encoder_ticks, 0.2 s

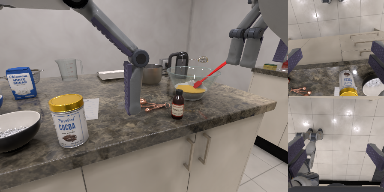R joints 170 -21 -83 79 40 -112 -66, 321 -350 234, 3 0 -100, 3 -100 0, 112. L joints 162 8 97 79 -42 -109 77, 281 -9 207, 0 0 -100, 10 99 0, 120. Torso joints 377. Camera 151 -36 274, 86 -36 -37, -39 -92 0
3980,1806,1099,2942,2507,769,1297,112,3892,2140,3154,2944,1570,805,2919,120,377

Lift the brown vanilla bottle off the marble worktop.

3981,1794,1102,2998,2558,826,1243,72,3859,2134,3203,2943,1538,779,2749,80,377
